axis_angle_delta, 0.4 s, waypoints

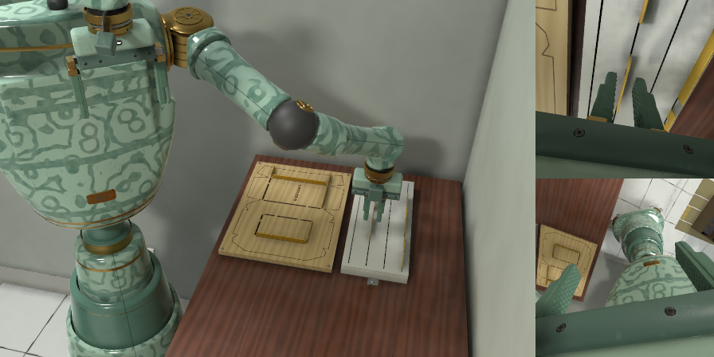R 345 56 513, 0 0 -100, 0 -100 0, 110. L 258 607 42, -1 1 -100, 57 82 0, 20. Base. Camera 1180 -37 961, -75 30 -59, 37 93 0

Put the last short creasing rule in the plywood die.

right position: -0.1 0.0 0.1; rotation: -0.38 0.91 -0.15 0.2
left position: 0.2 0.1 -1.5; rotation: -0.84 0.37 0.40 0.2
base: 0.0 0.0 0.0
